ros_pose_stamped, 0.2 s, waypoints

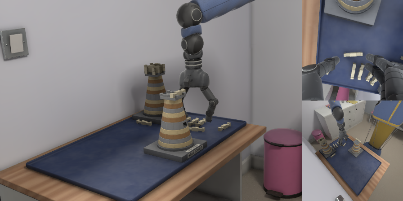R 671 -250 64, -1 0 -100, 99 14 -1, 75, tips 0 -49 177, 15 47 178, -15 48 178. Base. Camera -23 945 515, 58 -77 -27, -81 -58 -7
pose: {position: {x: 0.6705, y: -0.2500, z: 0.0638}, orientation: {x: -0.657, y: -0.754, z: 0.004, w: 0.002}}
gripper: {position: 0.0745}
thumb: {thumb_x: 0.0000, thumb_y: -0.0494, thumb_z: 0.1767}
index: {index_x: 0.0152, index_y: 0.0474, index_z: 0.1779}
middle: {middle_x: -0.0152, middle_y: 0.0479, middle_z: 0.1782}
base: {forward: 0.0000, left: 0.0000, turn_left: 0.000}

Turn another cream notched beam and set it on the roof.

pose: {position: {x: 0.6697, y: -0.2495, z: 0.0564}, orientation: {x: -0.665, y: -0.747, z: 0.006, w: -0.001}}
gripper: {position: 0.0743}
thumb: {thumb_x: 0.0000, thumb_y: -0.0493, thumb_z: 0.1767}
index: {index_x: 0.0152, index_y: 0.0477, index_z: 0.1779}
middle: {middle_x: -0.0152, middle_y: 0.0474, middle_z: 0.1774}
